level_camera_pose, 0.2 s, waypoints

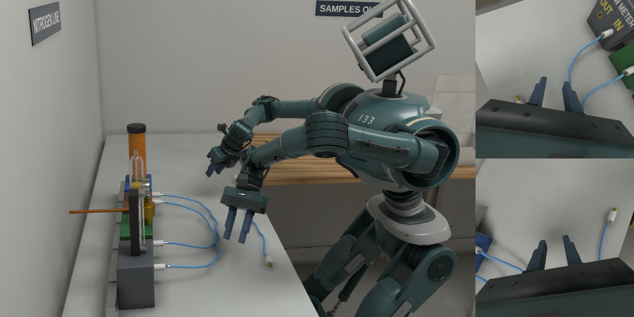R -58 604 1534, -40 82 41, 73 1 69, 32. L 15 604 1091, -23 83 -51, -88 5 47, 32. Base. Camera 1472, 1 34 94, 100 -4 0
R485651633460582541573501569032 L504651523477583449412505547032 B500500500

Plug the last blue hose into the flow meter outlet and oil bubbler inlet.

R494653644473582550588500548032 L513653529490582444403505525032
